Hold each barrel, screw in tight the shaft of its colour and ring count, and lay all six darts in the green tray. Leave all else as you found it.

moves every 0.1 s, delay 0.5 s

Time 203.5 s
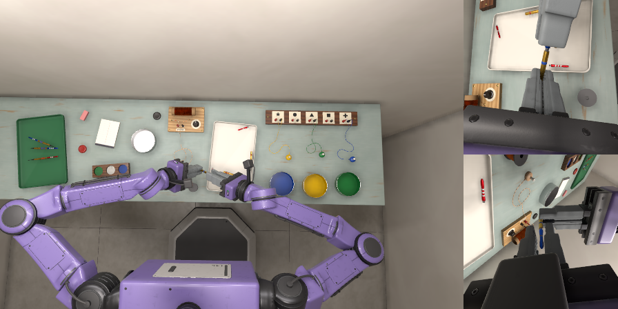C583 R484759265422550537438437454015e602734207 L475766269560575526485543411005e363709231

hold
R500500500500500500500
R500500500497502501485
R500500500481513509500e497507498
R500499500463525518500
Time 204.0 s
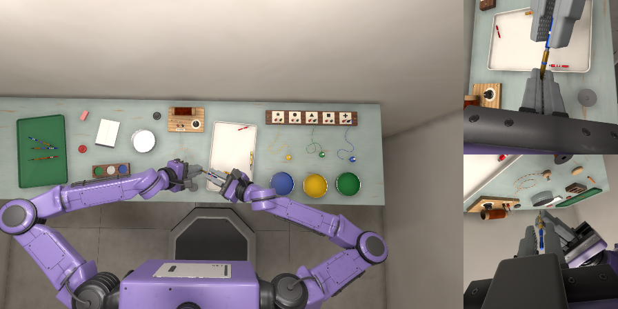C583 R484759265422550537451487414015e603731208 L475766269560575526485543411005e363709231

R500499500451533524500
R500500500448535526500e496510497
R500500500447535526500
R500500500447534526500e497512495
R500499501448534526500e499504499
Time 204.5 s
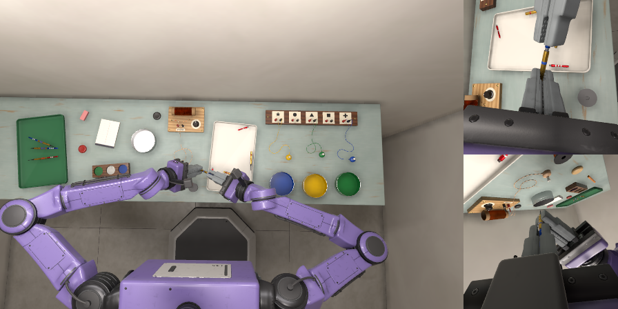C583 R484759265422550537448479417004e603731208 L475766269560575526485543411005e363709231

R500500501448535526500
R500500500448535526500
R500500500447535527500e500500499
R500500500447535527500
R500500500447534526500e501498501
